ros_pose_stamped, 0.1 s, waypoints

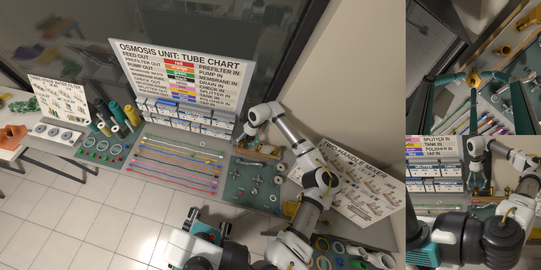R 638 -42 84, 4 3 -100, -94 -33 -5, 45, tips 0 -29 200, 25 14 200, -25 15 200. Base. Camera 102 19 971, 47 19 -86, 36 -93 0
pose: {position: {x: 0.6379, y: -0.0424, z: 0.0843}, orientation: {x: -0.814, y: 0.580, z: -0.008, w: 0.024}}
gripper: {position: 0.0447}
thumb: {thumb_x: 0.0000, thumb_y: -0.0286, thumb_z: 0.1998}
index: {index_x: 0.0252, index_y: 0.0142, index_z: 0.1997}
middle: {middle_x: -0.0245, middle_y: 0.0150, middle_z: 0.1997}
base: {forward: 0.0000, left: 0.0000, turn_left: 0.000}

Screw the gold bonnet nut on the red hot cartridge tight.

pose: {position: {x: 0.6380, y: -0.0421, z: 0.0842}, orientation: {x: -0.838, y: 0.545, z: -0.008, w: 0.026}}
gripper: {position: 0.0412}
thumb: {thumb_x: 0.0000, thumb_y: -0.0256, thumb_z: 0.1998}
index: {index_x: 0.0222, index_y: 0.0132, index_z: 0.1997}
middle: {middle_x: -0.0215, middle_y: 0.0130, middle_z: 0.1997}
base: {forward: 0.0006, left: -0.0003, turn_left: 0.000}
